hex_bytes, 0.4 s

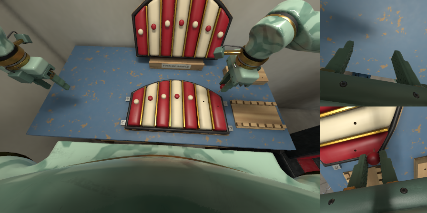R 252 350 246, 0 100 1, 6 -1 100, 21. L -404 346 242, 0 100 0, 100 0 -6, 68. Base. Head 3 66. Camera 471, 0 91 41, 100 0 0

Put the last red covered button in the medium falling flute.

A446D8945800800800FFF800800800800800800627800800800800800
